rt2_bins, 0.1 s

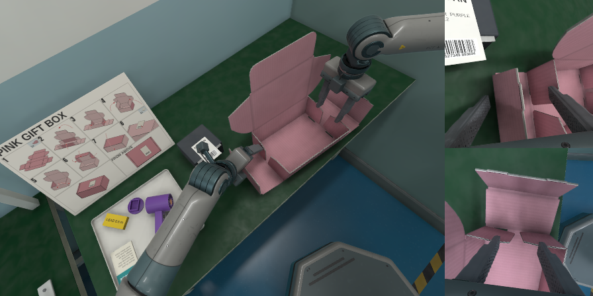R 651 -125 851, 1 0 -100, -99 -14 -1, 68. L 640 188 803, 34 -54 -77, 12 -79 60, 106. Base. Camera 373 322 1441, 48 -11 -87, -42 -90 -12

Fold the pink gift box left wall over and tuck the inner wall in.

0 128 128 128 128 128 128 120 129 122 138 120 127 128 33 128 128 128
